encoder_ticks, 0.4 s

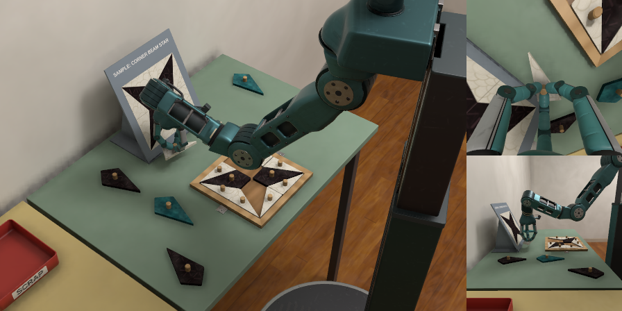R joints 7 32 83 -42 -106 -108, 533 -128 59, 0 0 -100, 7 100 0, 7, tips 0 -13 151, 10 6 150, -10 5 150. Torso joints 652. Base. Camera -24 1076 1290, 22 -68 -69, -95 -30 0
2129,2407,2990,1569,836,815,7,0,-13,151,10,6,150,-10,5,150,652,0,0,2048

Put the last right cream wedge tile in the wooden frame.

2132,2407,3002,1568,831,799,0,0,3,142,-11,-6,136,10,-6,136,652,0,0,2048
